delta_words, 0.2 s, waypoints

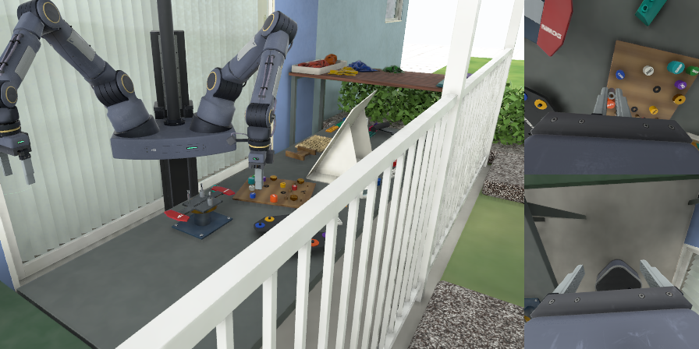R -671 437 1027, 0 100 0, -85 0 53, 103. L -9 532 1178, 0 100 0, 17 0 99, 13. Base. Camera 597, 0 39 92, 100 0 0

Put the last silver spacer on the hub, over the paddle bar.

L left 12 up 49 near 8 tipaway 0 close 13 B500500500
